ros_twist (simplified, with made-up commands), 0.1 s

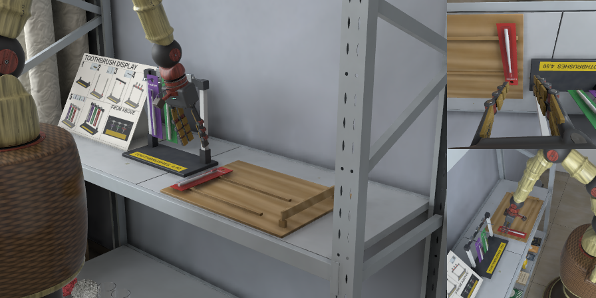R 590 66 126, 31 4 -95, -24 97 -4, 60. Base. Camera -355 -1475 707, 53 78 -32, 82 -57 -2

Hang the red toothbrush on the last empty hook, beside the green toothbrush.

twist: {linear: {x: 0.019, y: -0.090, z: -0.041}, angular: {x: -0.07, y: 0.67, z: -0.10}}
gripper: {position: 0.060}
cmd_vel: {linear: {x: 0.000, y: 0.000}, angular: {z: 0.00}}
